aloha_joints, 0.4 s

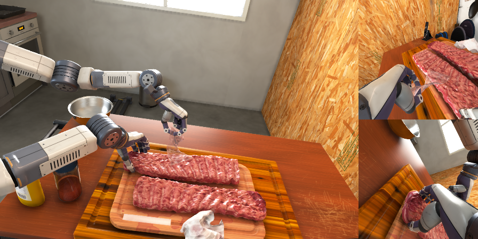R joints 67 -2 -71 55 -110 50 132, 655 149 1013, 38 0 -93, 1 100 0, 70, tips 14 5 124, 21 89 126, 4 91 125, -13 85 121, -27 85 109. L joints 59 25 -30 50 58 -59 4, 774 254 1055, 4 -36 -93, -100 7 -7, 0, tips 16 -38 106, 20 -49 108, 7 -46 62, -10 -43 56, -22 -42 51. Torso joints 826. Camera 789 -446 1590, -1 84 -55, 99 8 11
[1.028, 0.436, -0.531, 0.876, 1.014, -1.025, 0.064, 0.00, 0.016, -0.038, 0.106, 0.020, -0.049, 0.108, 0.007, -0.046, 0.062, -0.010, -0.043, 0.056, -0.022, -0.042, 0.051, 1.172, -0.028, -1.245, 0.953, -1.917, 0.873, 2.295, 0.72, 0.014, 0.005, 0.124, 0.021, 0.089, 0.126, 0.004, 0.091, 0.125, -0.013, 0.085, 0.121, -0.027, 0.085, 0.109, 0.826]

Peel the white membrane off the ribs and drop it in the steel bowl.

[1.110, 0.487, -0.538, 0.990, 0.995, -1.153, 0.073, 0.00, 0.018, -0.044, 0.103, 0.021, -0.042, 0.103, 0.007, -0.046, 0.062, -0.010, -0.044, 0.056, -0.022, -0.042, 0.051, 1.171, -0.032, -1.245, 0.944, -1.915, 0.873, 2.291, 0.57, 0.016, 0.017, 0.124, 0.021, 0.082, 0.126, 0.004, 0.088, 0.125, -0.013, 0.084, 0.121, -0.028, 0.086, 0.109, 0.826]
